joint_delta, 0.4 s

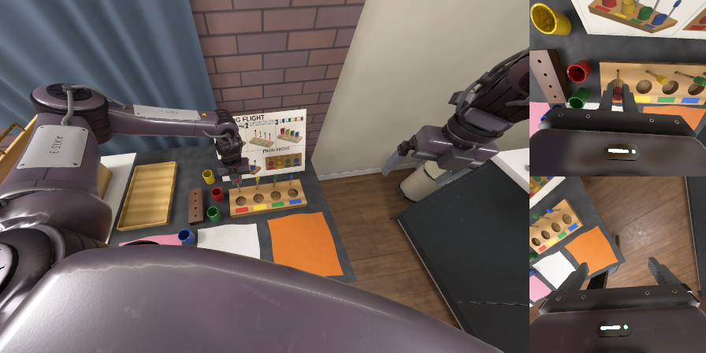R joints -28 135 37 115 -71 34 146, 438 -265 406, 0 0 -100, 0 -100 0, 110. L joints 89 44 -115 96 -65 -4 -18, 470 225 134, 0 0 -100, 35 -94 0, 15. Torso joints 854. Base. Camera 125 17 752, 53 14 -84, 25 -97 0

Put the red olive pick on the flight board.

L490497497491509496495494 B500500500
